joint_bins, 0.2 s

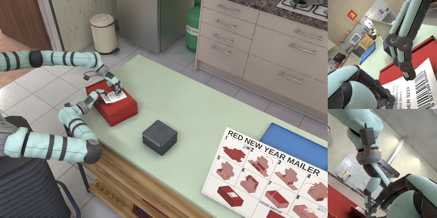R joints 63 40 -82 115 118 95 -98, 532 -32 115, 77 26 -59, 62 -4 79, 22, tips 13 22 105, 18 57 105, 4 57 105. L joints 72 27 -51 68 94 -56 -6, 612 -32 95, 10 -19 -98, -44 87 -22, 0, tips 11 -40 100, 20 -38 104, 2 -40 103. Torso joints 234. Base. Camera 129 -1053 1102, 43 56 -71, 80 -60 1

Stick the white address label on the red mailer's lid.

126 129 128 135 124 134 122 71 128 128 128 128 128 128 128 128 128 128 128 128 128 128 128 128 0 128 128 128 128 128 128 128 128 128 128 128 128 128
